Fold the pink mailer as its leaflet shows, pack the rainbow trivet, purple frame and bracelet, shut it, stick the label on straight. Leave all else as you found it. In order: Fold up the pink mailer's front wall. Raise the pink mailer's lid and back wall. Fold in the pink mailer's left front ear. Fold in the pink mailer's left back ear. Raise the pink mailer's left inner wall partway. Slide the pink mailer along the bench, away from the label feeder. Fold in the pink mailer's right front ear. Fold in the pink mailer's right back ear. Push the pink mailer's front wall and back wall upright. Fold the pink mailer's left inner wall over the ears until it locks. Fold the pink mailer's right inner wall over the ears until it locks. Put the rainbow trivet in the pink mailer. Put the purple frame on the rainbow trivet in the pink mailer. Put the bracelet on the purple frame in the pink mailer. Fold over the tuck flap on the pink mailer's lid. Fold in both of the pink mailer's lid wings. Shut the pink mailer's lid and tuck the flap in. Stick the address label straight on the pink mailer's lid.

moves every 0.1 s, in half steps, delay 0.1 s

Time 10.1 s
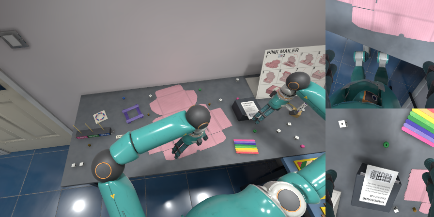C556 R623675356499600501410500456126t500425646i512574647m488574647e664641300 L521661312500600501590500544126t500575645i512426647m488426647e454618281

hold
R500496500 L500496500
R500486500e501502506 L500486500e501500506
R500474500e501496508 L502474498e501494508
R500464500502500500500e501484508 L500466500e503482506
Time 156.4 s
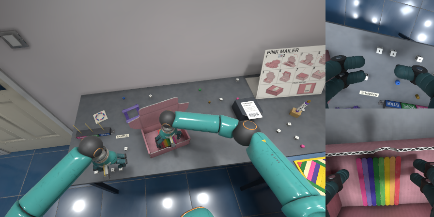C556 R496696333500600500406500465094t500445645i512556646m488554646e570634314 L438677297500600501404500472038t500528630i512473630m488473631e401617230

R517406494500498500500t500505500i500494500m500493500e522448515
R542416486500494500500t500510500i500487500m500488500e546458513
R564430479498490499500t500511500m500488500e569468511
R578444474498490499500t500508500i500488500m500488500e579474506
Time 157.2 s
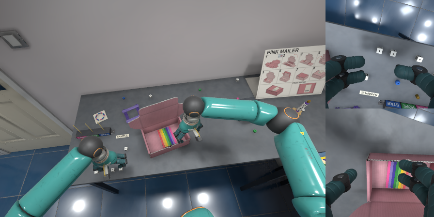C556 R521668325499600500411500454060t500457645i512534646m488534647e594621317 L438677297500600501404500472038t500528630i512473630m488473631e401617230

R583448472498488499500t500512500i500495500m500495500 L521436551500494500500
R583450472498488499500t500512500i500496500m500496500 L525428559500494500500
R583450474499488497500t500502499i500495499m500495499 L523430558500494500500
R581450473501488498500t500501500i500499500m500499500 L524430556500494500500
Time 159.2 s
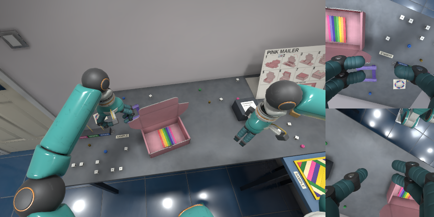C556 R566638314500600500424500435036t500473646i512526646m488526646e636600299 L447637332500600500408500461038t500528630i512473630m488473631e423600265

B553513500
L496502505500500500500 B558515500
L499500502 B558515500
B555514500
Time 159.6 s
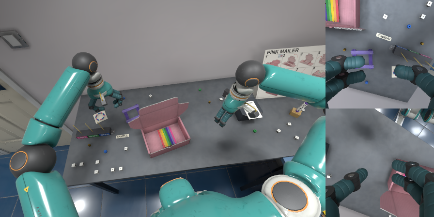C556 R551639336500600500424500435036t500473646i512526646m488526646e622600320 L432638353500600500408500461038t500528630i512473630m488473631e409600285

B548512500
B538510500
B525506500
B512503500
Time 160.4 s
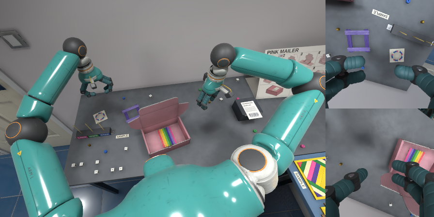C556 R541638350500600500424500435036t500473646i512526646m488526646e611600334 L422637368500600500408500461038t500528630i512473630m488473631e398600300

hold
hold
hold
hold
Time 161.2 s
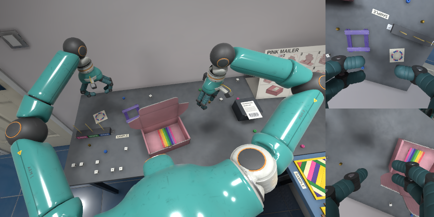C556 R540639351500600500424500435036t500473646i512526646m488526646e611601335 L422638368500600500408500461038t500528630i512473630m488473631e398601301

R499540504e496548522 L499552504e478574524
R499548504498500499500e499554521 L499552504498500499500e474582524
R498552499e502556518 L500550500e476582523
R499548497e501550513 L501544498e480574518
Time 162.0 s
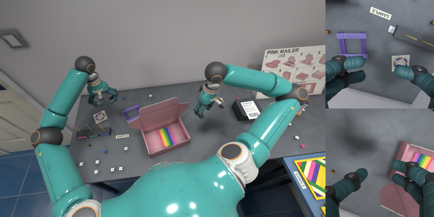C556 R540658351500600498424499435036t500473646i512526646m488526646e611620341 L421658369501600498408500461038t500528630i512473630m488473631e390628308

R501538498502500501500e499546508 L501534498e487540506
R501532498e500538504 L501530498e492532505
R500528500e499532504 L500526500e492528505
R500534500e498538506 L502532501e492534505
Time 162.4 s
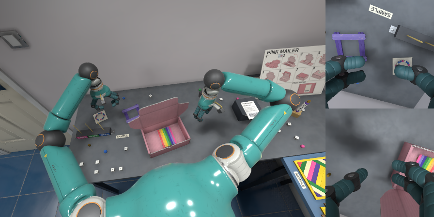C556 R540666351500600499424499435036t500473646i512526646m488526646e611631343 L422666369501600499408500461038t500528630i512473630m488473631e387638310

R501538498e498546506 L501536498502500501500e492540505
R501534498502500501500e497546507 L501530498e492538503
R500524500e497540507 L500520500e496528505
Re495526507 L500510500e499516504
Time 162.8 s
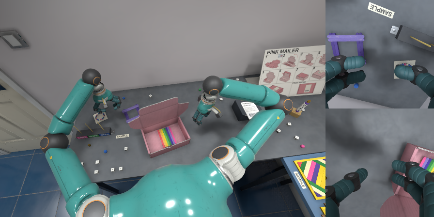C556 R540673351500600500424500435036t500473646i512526646m488526646e610640344 L422672368500600500408500462038t500528630i512473630m488473631e386646311

L500502500
hold
L500502500
hold
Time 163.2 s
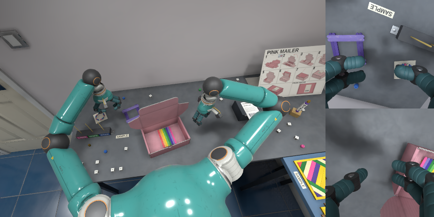C556 R540673351500600500424500435036t500473646i512526646m488526646e610641345 L422672368501600500408500461038t500528630i512473630m488473631e386646311

hold
L508526512e502500501
L524562528501498503500e507496505
R500502500 L533586538501496503500e515494512
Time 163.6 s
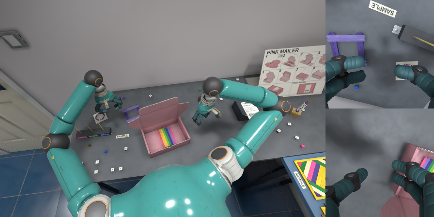C556 R540673351500600500424500435036t500473646i512526646m488526646e610641345 L423676370500600500408500461038t500528630i512473630m488473631e386646311

L535592543500496500500e526506523
L533590543501496498500
L531594537500496500500
L524592528
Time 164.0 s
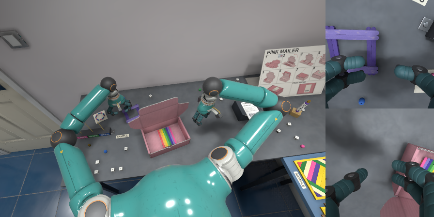C556 R540673351500600500424500435036t500473646i512526646m488526646e610641344 L431699380499600499409499458038t500528630i512473630m488473631e393651317

L513584516
L503566503
L500540500
L500516500
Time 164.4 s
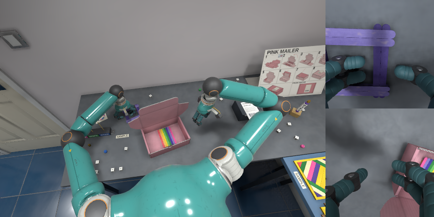C556 R540673351500600500424500435036t500473646i512526646m488526646e610641344 L433712382499600500409500458038t500528629i512473630m488474630e395658318

L498512499m500499501
hold
Li500499501
Li500499502m500498502
L498508499
L498506499t500499501m500499502
Lt500495500i500504501m500504501
L498506499
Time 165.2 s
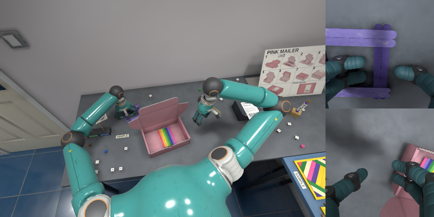C556 R540673351500600500424500435036t500473646i512526646m488526646e610641344 L433712382500600500409500458037t500528629i512474630m488474630e395658318

Lt500495500i500505501m500504501
Li500504501m500504501
Li500504501m500504501
Lt500498500i500505500m500504500
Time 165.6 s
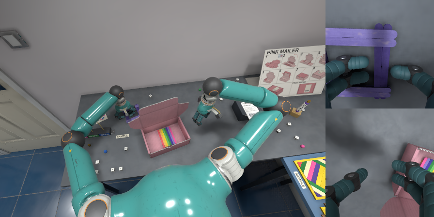C556 R540673351500600500424500435036t500473646i512526646m488526646e610641344 L433712382500600500409500458026t500523629i512479630m488479630e395658318

Lt500497500m500504500
Lt500497500i500504500m500504500
Lt500497501i500504501m500504501
Lt500497501i500504501m500504501
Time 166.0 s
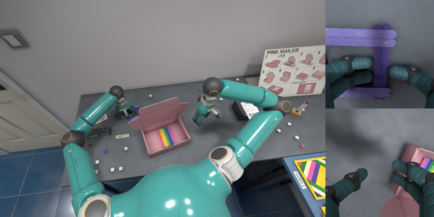C556 R540673351500600500424500435036t500473646i512526646m488526646e610641344 L433712382500600500409500458019t500520629i512484630m488484630e395658318

Lt500496501i500504501m500504501
Lt500501500i500499500m500502500
Lt500499499i500501499
Lt500496497i500503498m500503498
Lt500494497i500505498m500504498
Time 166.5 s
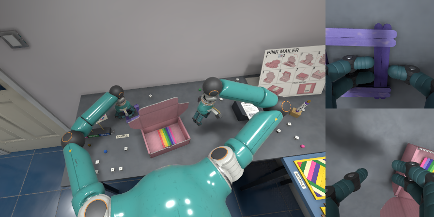C556 R540673351500600500424500435036t500473646i512526646m488526646e610641344 L433712382499600500409500458016t500519629i512485630m488486630e395658318

hold
Lt500494498i500505499m500504499
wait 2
L498494499
L496478499
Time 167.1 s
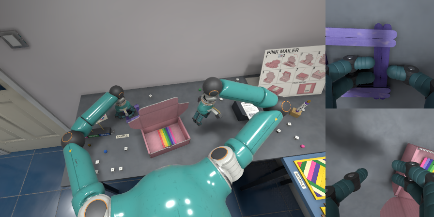C556 R540673351500600500424500435036t500473646i512526646m488526646e610641344 L433712382500600500409500458015t500518629i512486630m488486630e395658318

L486444492e488466493
L474414484e478450485
L466404476e471450476
L461408468
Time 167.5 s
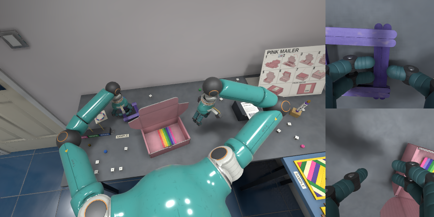C556 R540673351500600500424500435036t500473646i512526646m488526646e610641344 L429699380499600500409500458015t500518629i512486630m488486630e391649315

L454418457
L448426446e454454453
L447434437e448450440
Re499502502 L452442430e452456435
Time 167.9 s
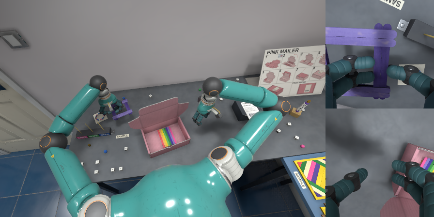C556 R540673351500600500424500435036t500473646i512526646m488526646e610641344 L418681370499600500409500458015t500518629i512486630m488486630e381640305

L469454420e454458429
L488470408498502499500e459466429
L512482402500504500500e464478433
L528496399500504500500e472490444
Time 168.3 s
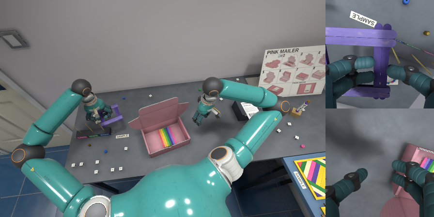C556 R540673351500600500424500435036t500473646i512526646m488526646e610642345 L413673354499600501409500458015t500518629i512486630m488486630e373633293

L535502402498504499500e475494448
L539504403498506499500e483490455
L543504405498506499500
L549508410498504499500t500495498i500506497m500505497
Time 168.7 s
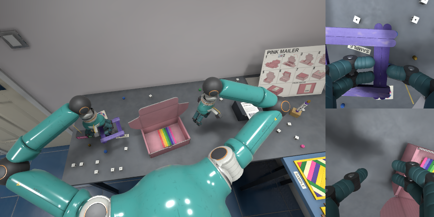C556 R540673351500600500424500435036t500473646i512526646m488526646e610642345 L421673330499600501407499462015t500518629i512486630m488486630e367630279

L567514436
L586518466499502497500
L597522498e543496585
L599524521e559496599
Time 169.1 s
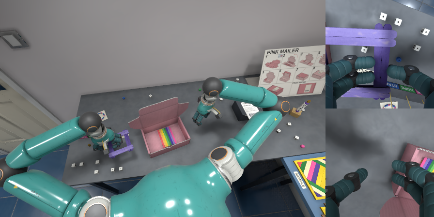C556 R540673351500600500424500435036t500473646i512526646m488526646e610642345 L434675318499600501407499464015t500518629i512486630m488486630e369629283

L599526531e569500601
L598526535e575506595
L597524537e581506586
L597522539e585502575
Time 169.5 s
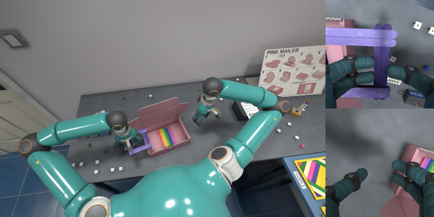C556 R540673351500600500424500435036t500473646i512526646m488526646e610642345 L458682324499600500407499464015t500518629i512486630m488486630e388630309

L592520544
L591518547
L590518551
L584514549
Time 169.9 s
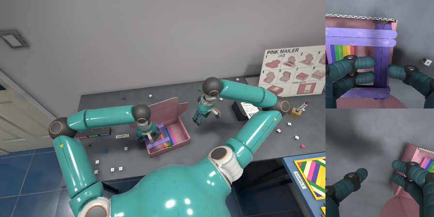C556 R540673351500600500424500435036t500473646i512526646m488526646e610642345 L476686333499600500407499464015t500518629i512486630m488486630e403631320

L551508530
L517504511
hold
hold
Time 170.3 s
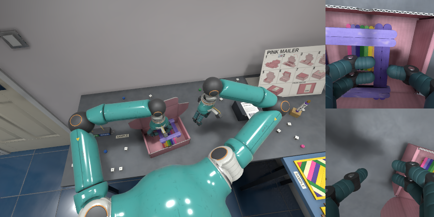C556 R540673351500600500424500435036t500473646i512526646m488526646e610642345 L488688340499600500407499464015t500518629i512486630m488486630e414632325

hold
hold
L499498497
hold
L500498500
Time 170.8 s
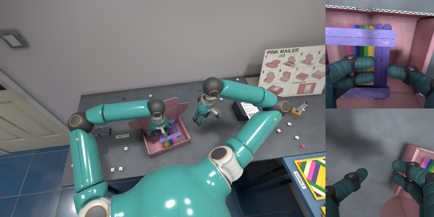C556 R540673351500600500424500435036t500473646i512526646m488526646e610642345 L488688339500600500407500464015t500518629i512486630m488486630e414632325

hold
hold
hold
L500540500
L500578500e501536509
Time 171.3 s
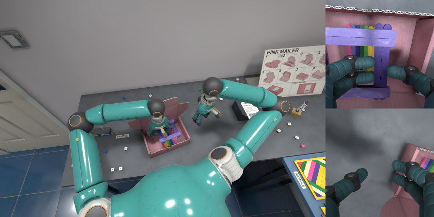C556 R540673351500600500424500435036t500473646i512526646m488526646e610642345 L488688339500600500407500464015t500518629i512486630m488486630e414632325

L500590500500502500500
L502578501
L500556500m500504499
L500532500t500496498i500504498m500503499
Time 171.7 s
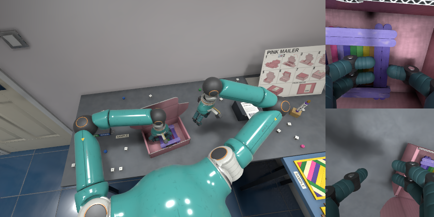C556 R540673351500600500424500435036t500473646i512526646m488526646e610642345 L488707340500600500406500465015t500518629i512486630m488486630e414643327

L500516500t500499499i500502499m500501499
L500508500t500501500i500499500m500499500
Lt500502500i500498500m500498500
L500502500t500503500i500496500m500496500
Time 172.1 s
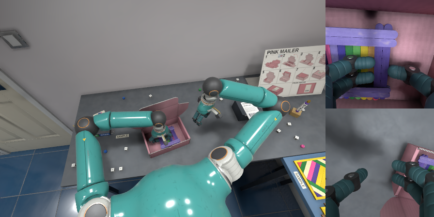C556 R540673351500600500424500435036t500473646i512526646m488526646e610642345 L488709340500600500406500465017t500519629i512486630m488485630e414644327

Lt500504500i500495500m500495500
L500502500t500509501i500488501m500488501
Lt500506500i500487501m500487501
Li500487501m500488501
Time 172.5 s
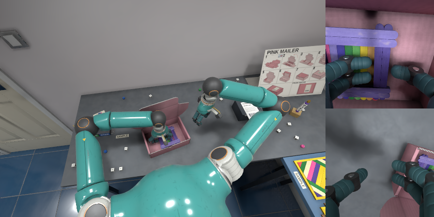C556 R540673351500600500424500435036t500473646i512526646m488526646e610642345 L488709339500600500406500465029t500525630i512480629m488479629e414644327

Li500490501m500491501
Lm500493501
L500498500i500495502m500495502
L500492500i500497502m500497502
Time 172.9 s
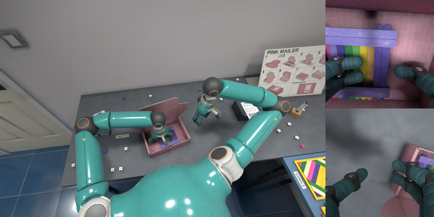C556 R540673351500600500424500435036t500473646i512526646m488526646e610642345 L487709339500600500406500465041t500528629i512469630m488469630e414644327

L502464501i500499502m500499502
L501422503i500504500m500504500
L496396499i500506499m500506499
L488392493t500501500i500502499m500502499e492432482
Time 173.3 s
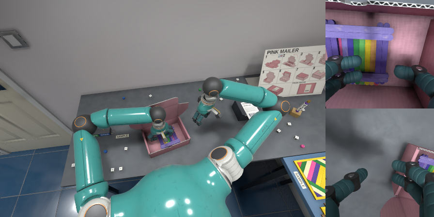C556 R540673351500600500424500435036t500473646i512526646m488526646e610642345 L487695339500600500406500465040t500528629i512471631m488471631e414637326

L461416483t500492500i500506499m500506499e468444473
L430448469499498502500t500491500i500505500m500505500e434474464
L407474458i500507500e415494455
L401486456500496500500t500499500m500505500e406498443
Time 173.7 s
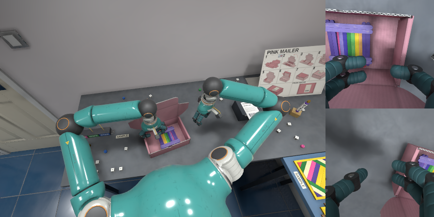C556 R540673351500600500424500435036t500473646i512526646m488526646e610642345 L474681333499600501407500464027t500520629i512476631m488476631e401629318

L401490456t500501500i500505500m500505500e408498433
L401488456t500501500i500504500m500505500e410498423
L399490455497498501500t500499500
L400490460497496501500t500500499m500501500
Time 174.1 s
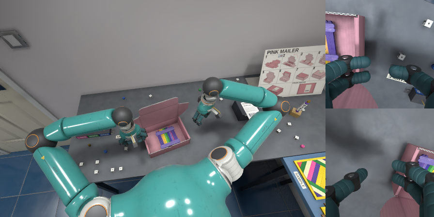C556 R540673351500600500424500435036t500473646i512526646m488526646e610642345 L452679324500600501407500462023t500521629i512481631m488481630e381629301

L400488481497492501500t500498499i500503499m500503499
L403488508499486502500t500500499i500501500m500501500
L415488543500478500500t500498499i500503499m500503499
L434488573500472500500t500499501i500499501m500499501e493504489
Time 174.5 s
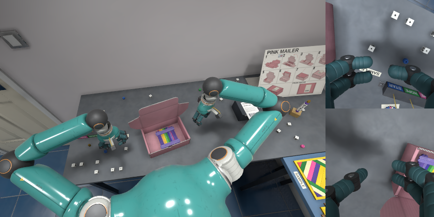C556 R540673351500600500424500435036t500473646i512526646m488526646e610642345 L431676325500600500412500453020t500520628i512483630m488483630e369631285

L450490592499468502500e509502521
L458490600499468502500t500500501e518502537
L460492605501468503500i500499500e524500543
L461494603501468503500
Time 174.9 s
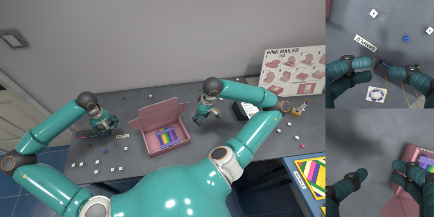C556 R540673351500600500424500435036t500473646i512526646m488526646e610642345 L421674346500600499425500433020t500519629i512482631m488482631e373631291

L459500602502466501500
L455508601502466501500
L452518599501464503500
L449526594501462503500
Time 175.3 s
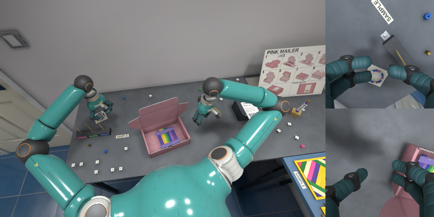C556 R540673351500600500424500435036t500473646i512526646m488526646e610642345 L412675365500600499442499418020t500519629i512482631m488482631e378633299

L448534592504462501500e541510550
L447538589504462501500
L462526567504472501500
L483514532
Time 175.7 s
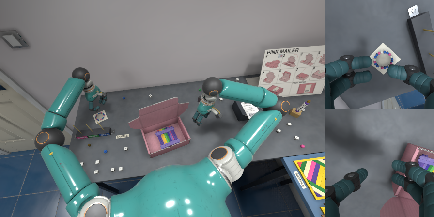C556 R540673351500600500424500435036t500473646i512526646m488526646e610642345 L400682385500600499468500405020t500519629i512482631m488482631e389637312

hold
hold
hold
L502500501500498500500
